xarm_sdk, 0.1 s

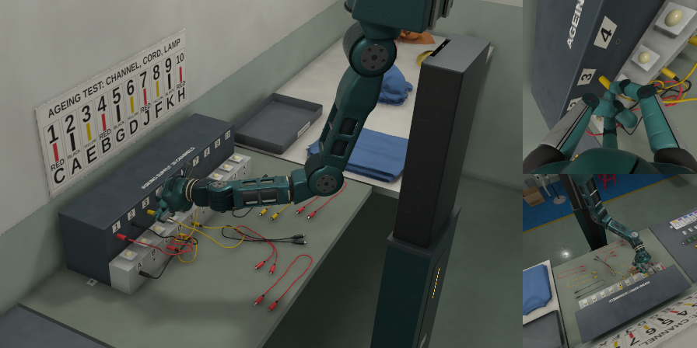R 559 198 937, 67 2 -74, -74 -2 -67, 14, tips 0 29 105, 7 4 149, -8 5 149. Base. Camera -429 1339 2009, 42 -73 -53, -86 -52 3
arm.set_servo_cartesian([559.2, 197.5, 937.4, -138.1, 0.0, -88.4])
arm.set_gripper_position(80)
arm.move_thumb(0.0, 28.6, 104.7)
arm.move_index(6.8, 3.9, 149.1)
arm.move_middle(-8.1, 4.7, 148.9)
base.move(0.0, 0.0, 0.0)

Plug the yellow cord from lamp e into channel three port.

arm.set_servo_cartesian([559.4, 198.1, 937.4, -131.4, 0.5, -88.4])
arm.set_gripper_position(3)
arm.move_thumb(0.0, 28.7, 104.6)
arm.move_index(-3.8, -1.9, 141.2)
arm.move_middle(-0.3, 0.8, 144.4)
